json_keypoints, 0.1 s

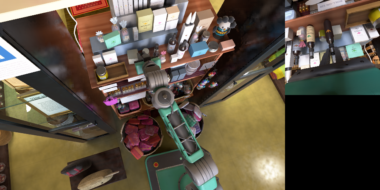R 765 145 148, 80 5 -60, -7 100 -1, 18. Camera 310 253 950, 29 -8 -95, -22 -97 1
{"arm": {"points": [668.9, 139.0, 220.2, 766.2, 126.0, 148.5, 763.6, 164.1, 148.2]}}

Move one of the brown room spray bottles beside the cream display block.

{"arm": {"points": [668.9, 138.8, 215.6, 765.6, 134.9, 143.9, 764.2, 155.2, 143.7]}}
